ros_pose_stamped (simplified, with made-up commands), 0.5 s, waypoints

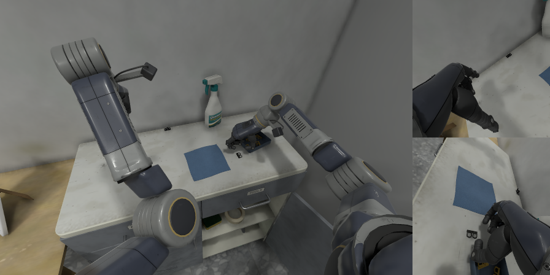R 577 -308 31, 1 0 -100, 33 94 1, 21, tips 16 22 107, 17 72 108, 6 44 74, -10 40 66, -22 39 60. L 589 62 247, 0 0 -100, -100 0 0, 72, tips 15 12 123, 15 -106 124, 6 -43 74, -10 -40 66, -21 -39 59. Camera 114 -26 572, 71 -22 -67, -29 -96 0
right_pose: {position: {x: 0.5770, y: -0.3080, z: 0.0313}, orientation: {x: 0.166, y: 0.986, z: 0.002, w: 0.002}}
right_gripper: {position: 0.0209}
right_thumb: {thumb_x: 0.0163, thumb_y: 0.0218, thumb_z: 0.1066}
right_index: {index_x: 0.0167, index_y: 0.0717, index_z: 0.1076}
right_middle: {middle_x: 0.0060, middle_y: 0.0436, middle_z: 0.0739}
right_ring: {ring_x: -0.0097, ring_y: 0.0405, ring_z: 0.0659}
right_little: {little_x: -0.0215, little_y: 0.0391, little_z: 0.0596}
left_pose: {position: {x: 0.5888, y: 0.0623, z: 0.2472}, orientation: {x: -0.707, y: 0.707, z: 0.002, w: 0.000}}
left_gripper: {position: 0.0718}
left_thumb: {thumb_x: 0.0151, thumb_y: 0.0123, thumb_z: 0.1230}
left_index: {index_x: 0.0153, index_y: -0.1056, index_z: 0.1237}
left_middle: {middle_x: 0.0062, middle_y: -0.0434, middle_z: 0.0745}
left_ring: {ring_x: -0.0097, ring_y: -0.0400, ring_z: 0.0660}
left_little: {little_x: -0.0215, little_y: -0.0392, little_z: 0.0594}

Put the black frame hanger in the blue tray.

right_pose: {position: {x: 0.5735, y: -0.3076, z: -0.0063}, orientation: {x: 0.166, y: 0.986, z: 0.002, w: 0.002}}
right_gripper: {position: 0.0210}
right_thumb: {thumb_x: 0.0163, thumb_y: 0.0218, thumb_z: 0.1070}
right_index: {index_x: 0.0161, index_y: 0.0720, index_z: 0.1078}
right_middle: {middle_x: 0.0060, middle_y: 0.0436, middle_z: 0.0740}
right_ring: {ring_x: -0.0097, ring_y: 0.0405, ring_z: 0.0660}
right_little: {little_x: -0.0214, little_y: 0.0391, little_z: 0.0596}
left_pose: {position: {x: 0.5889, y: 0.0624, z: 0.2470}, orientation: {x: -0.707, y: 0.707, z: 0.001, w: 0.000}}
left_gripper: {position: 0.0715}
left_thumb: {thumb_x: 0.0151, thumb_y: 0.0120, thumb_z: 0.1231}
left_index: {index_x: 0.0154, index_y: -0.1057, index_z: 0.1241}
left_middle: {middle_x: 0.0061, middle_y: -0.0431, middle_z: 0.0746}
left_ring: {ring_x: -0.0098, ring_y: -0.0400, ring_z: 0.0659}
left_little: {little_x: -0.0206, little_y: -0.0386, little_z: 0.0599}
